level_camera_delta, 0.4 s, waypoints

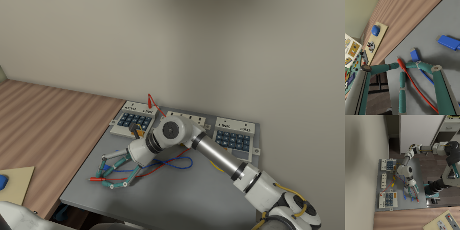R -229 655 447, -79 60 -11, 60 80 9, 20, tips 0 -16 200, 14 8 199, -14 8 200. Base. Camera 673, -1 67 75, 100 2 0

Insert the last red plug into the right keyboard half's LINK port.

R498505500500500500501t500500500i500500500m500500500 B501500500
